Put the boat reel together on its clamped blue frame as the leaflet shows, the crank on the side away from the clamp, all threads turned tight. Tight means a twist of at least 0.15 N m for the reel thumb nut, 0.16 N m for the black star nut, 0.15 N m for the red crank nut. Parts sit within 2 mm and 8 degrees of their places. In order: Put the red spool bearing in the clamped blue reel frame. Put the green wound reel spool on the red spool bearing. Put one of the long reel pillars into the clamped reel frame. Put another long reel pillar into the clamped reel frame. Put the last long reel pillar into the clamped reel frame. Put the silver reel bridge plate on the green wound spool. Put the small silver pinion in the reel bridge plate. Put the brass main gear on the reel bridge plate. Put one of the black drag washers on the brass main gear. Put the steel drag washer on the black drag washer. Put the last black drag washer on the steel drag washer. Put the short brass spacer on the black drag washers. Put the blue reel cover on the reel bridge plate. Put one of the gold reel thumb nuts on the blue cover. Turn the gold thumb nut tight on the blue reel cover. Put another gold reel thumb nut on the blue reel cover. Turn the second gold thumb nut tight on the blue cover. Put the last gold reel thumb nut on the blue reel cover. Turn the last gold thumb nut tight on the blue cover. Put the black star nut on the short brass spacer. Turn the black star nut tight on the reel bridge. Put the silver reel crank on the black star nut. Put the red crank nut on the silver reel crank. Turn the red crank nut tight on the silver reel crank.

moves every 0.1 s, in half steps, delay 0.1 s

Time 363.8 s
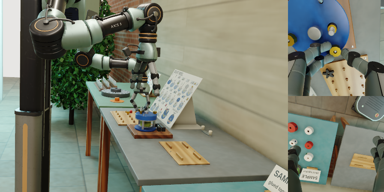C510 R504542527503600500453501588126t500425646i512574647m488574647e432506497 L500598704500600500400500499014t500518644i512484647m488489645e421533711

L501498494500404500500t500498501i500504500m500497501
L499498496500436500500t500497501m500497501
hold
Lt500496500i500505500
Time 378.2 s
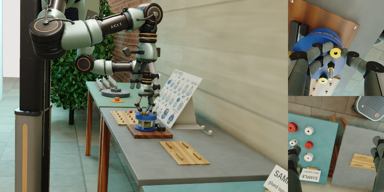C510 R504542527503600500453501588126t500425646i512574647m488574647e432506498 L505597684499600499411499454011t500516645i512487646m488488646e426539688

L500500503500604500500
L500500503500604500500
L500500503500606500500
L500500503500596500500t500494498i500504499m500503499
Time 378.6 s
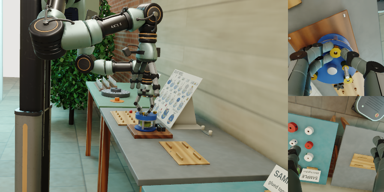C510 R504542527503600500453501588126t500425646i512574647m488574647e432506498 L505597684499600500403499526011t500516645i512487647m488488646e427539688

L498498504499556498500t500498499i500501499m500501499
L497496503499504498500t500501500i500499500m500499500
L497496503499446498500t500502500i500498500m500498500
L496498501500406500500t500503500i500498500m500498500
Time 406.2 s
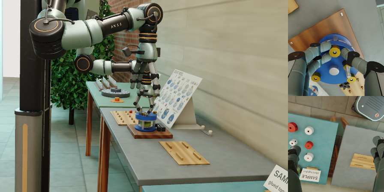C510 R504542527503600500453501588126t500425646i512574647m488574647e432506497 L505597684500600500402500518017t500518645i512483647m488484647e426539688

L499500498500382500500
L500498500500384500500m500499500
L500498500500382500500t500501500
L500498500500404500500t500495500i500507499m500505500
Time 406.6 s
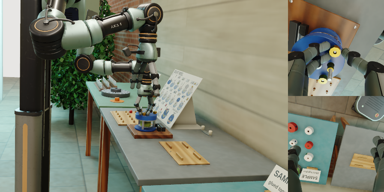C510 R504542527503600500453501588126t500425646i512574647m488574647e432506497 L505597684500600500421500439019t500518645i512481647m488483647e426539687

L498500501500456500500
L497500503500518500500m500505500
L497500503499572498500t500501500i500501500m500505500
L497500503499604498500t500496498i500503499m500502499
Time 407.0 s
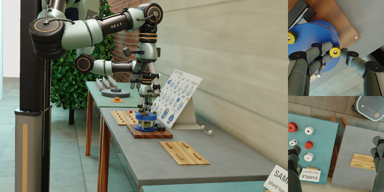C510 R504542527503600500453501588126t500425646i512574647m488574647e432506497 L505597683499600500446500416013t500516646i512486647m488486647e426539687

L497500503500616500500t500493497i500505498m500504498
L497498503500620500500t500489496i500508497m500505497
L497498503500618500500
L498498504500620500500t500491497
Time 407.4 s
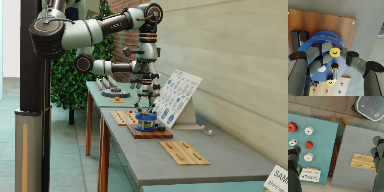C510 R504542527503600500453501588126t500425646i512574647m488574647e432506497 L505598684500600500403500477012t500515645i512486647m488487646e426539687

L498498504500618500500
L498498504500610500500t500494498i500506498m500504499
L497498503500564500500t500498499i500502499m500502499
L498498501500508500500t500501500i500499500m500499500
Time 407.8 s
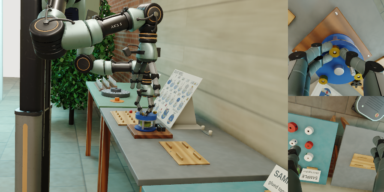C510 R504542527503600500453501588126t500425646i512574647m488574647e432506497 L505598684500600500417500556011t500515645i512486647m488487646e426539688

L497498500500448500500t500502500i500498500m500498500
L497498500500406500500t500503500i500497500m500497500
L497498500500384500500
L497500500500384500500
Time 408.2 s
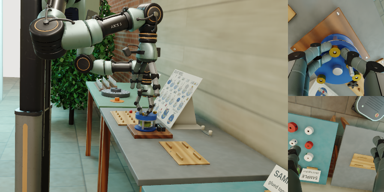C510 R504542527503600500453501588126t500425646i512574647m488574647e432506497 L505597684500600500406500533016t500517646i512484647m488484647e426539688

L499500498500380500500m500499500
L500498500500382500500t500501500m500499500
L500498500502382499500m500499500
L500498500502384499500t500499500i500502500m500501500
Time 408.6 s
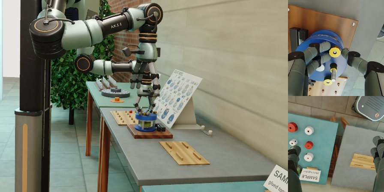C510 R504542527503600500453501588126t500425646i512574647m488574647e432506497 L505597684499600500413499451019t500518646i512482647m488483647e426539687

L497500500499416498500t500495500i500506500m500505500
L498498501499470498500
L497498503500530500500t500495500i500506500m500505500
L497498503500580500500t500500499i500501499m500505500
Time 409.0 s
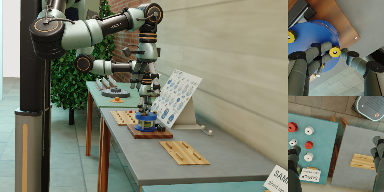C510 R504542527503600500453501588126t500425646i512574647m488574647e432506497 L505597683500600500452500412014t500516646i512485647m488486647e426539687

L497500503500608500500t500496498i500504498m500502499
L497500503500616500500t500493497i500507497m500503498
L498500501500620500500t500492497m500503498
L498498501500618500500t500492497i500508497m500504498
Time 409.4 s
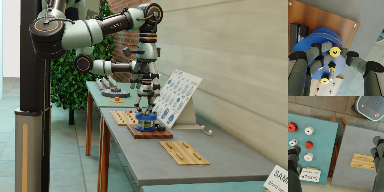C510 R504542527503600500453501588126t500425646i512574647m488574647e432506498 L505598684500600500407500462012t500516645i512485647m488488647e425539687

L498498501500618500500t500492497i500509497m500505498
L498498501498618501500
L498498501498600501500t500495498i500506498m500503499
Lt500499500i500501500m500501500
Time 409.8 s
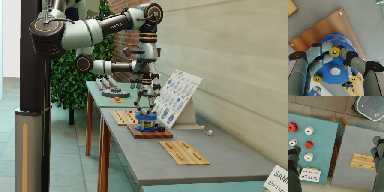C510 R504542527503600500453501588126t500425646i512574647m488574647e432506498 L505598684500600500410500543011t500515645i512486647m488488646e426539688

L496498501500496500500t500501500i500499500m500499500
L494498499500438500500t500502500i500497500m500497500
L494498499500400500500t500503500i500497500m500496500
L497498500500382500500i500497500
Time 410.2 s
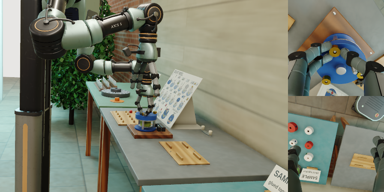C510 R504542527503600500453501588126t500425646i512574647m488574647e432506497 L505598684500600500413500549014t500516646i512484647m488486647e426539688

L498500501500382500500t500501500
L500500500500382500500
L500498500500382500500m500499500
L500498500500382500500
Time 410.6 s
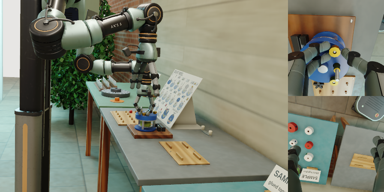C510 R504542527503600500453501588126t500425646i512574647m488574647e432506497 L505598684500600500406500467019t500518646i512482647m488483647e426539688

L500498500500384500500t500497500i500504499m500502500
L499500498500428500500t500495500i500506499m500505500
L497500500500482500500t500495500
L497498503500542500500t500501500i500505500m500505500
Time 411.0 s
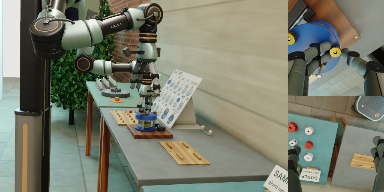C510 R504542527503600500453501588126t500425646i512574647m488574647e432506497 L505598683500600500451500413015t500517646i512484647m488484647e426539687

L497498503500588500500t500498499i500501499m500501499
L497500503500612500500t500494497i500504498m500503498
L497500503500618500500t500489496i500506497m500504498
L497498503500618500500i500507497m500505498
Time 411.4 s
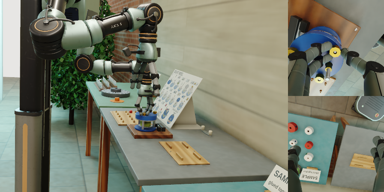C510 R504542527503600500453501588126t500425646i512574647m488574647e432506498 L505598684500600500415500447013t500516646i512485647m488487646e426539687

L498498504500618500500
L500498503499618498500
L500498503499620498500i500508497
L500498503500596500500
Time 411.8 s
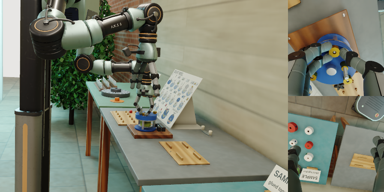C510 R504542527503600500453501588126t500425646i512574647m488574647e432506497 L505598684500600500404500528011t500514645i512485646m488487646e425539688

L498498501500552500500
L498498501500516500500
hold
hold
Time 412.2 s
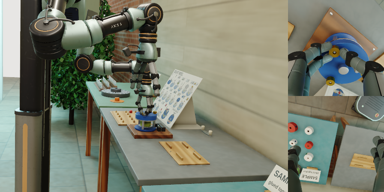C510 R504542527503600500453501588126t500425646i512574647m488574647e432506498 L505598684500600500425500566011t500514645i512485646m488487646e425539688

Lt500495498i500504499m500503499
Lt500499500i500501500m500501500
Lt500501500i500499500m500499500
Lt500503500i500497500m500497500
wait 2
Li500500499
Lt500501500i500501500m500499500
L498500501500482500500m500499500
L497500500500446500500m500498500
